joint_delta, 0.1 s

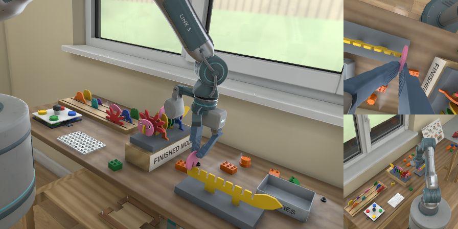R joints 38 49 94 1 38 -46, 500 -363 105, 0 2 -100, -11 99 2, 5. Torso joints 202. Base. Camera -80 -763 481, 70 62 -35, 69 -72 10

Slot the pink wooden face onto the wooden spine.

R499516499495484503495 B500500500
